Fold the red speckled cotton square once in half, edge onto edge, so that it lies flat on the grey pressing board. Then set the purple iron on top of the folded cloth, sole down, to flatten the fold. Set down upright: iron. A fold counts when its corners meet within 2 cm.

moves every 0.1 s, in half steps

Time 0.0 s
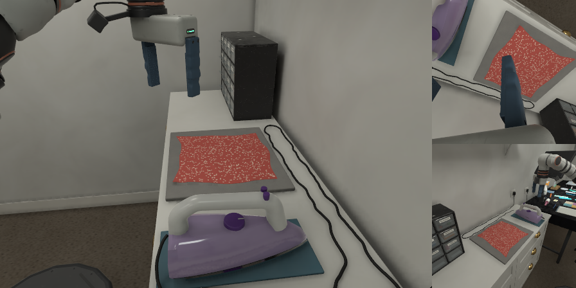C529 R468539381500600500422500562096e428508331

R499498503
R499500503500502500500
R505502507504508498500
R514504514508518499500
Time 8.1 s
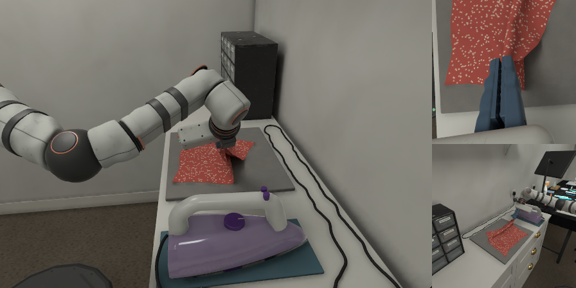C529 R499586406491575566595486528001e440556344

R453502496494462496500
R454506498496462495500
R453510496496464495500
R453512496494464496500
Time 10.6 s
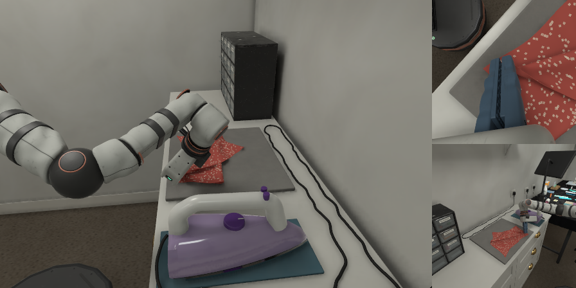C529 R470607404456583535543485589001e437566346

hold
hold
hold
R498498501499500498514
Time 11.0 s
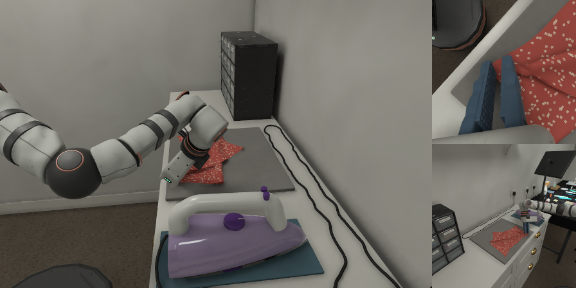C529 R470607403456582535543485589013e437565345

R502488499
R510474498500504500500
R530462509500522504500
R546458522500542506500
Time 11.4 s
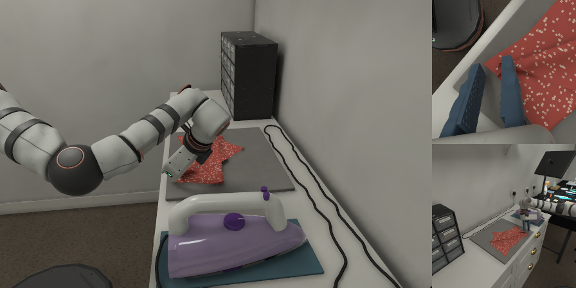C529 R473602403458582538550486586027e438564346

R551468533502552506500
R548480536502556504500
R546488537500558504500
R546492537502558506500
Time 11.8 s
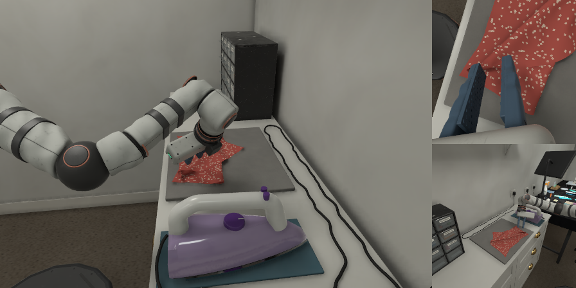C529 R484597411474581553581489558027e439565349

R543498536502558506500
R541500535502558506500
R541500535502558506500
R543502534502558504500
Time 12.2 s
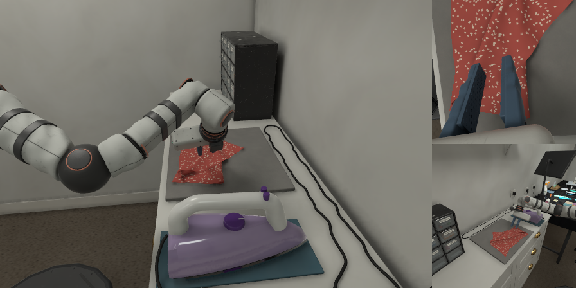C529 R494597418495579561598493517027e439567350

R541504535502558504500
R541504535502558506500
R543506534502556506500
R545506535502556504500
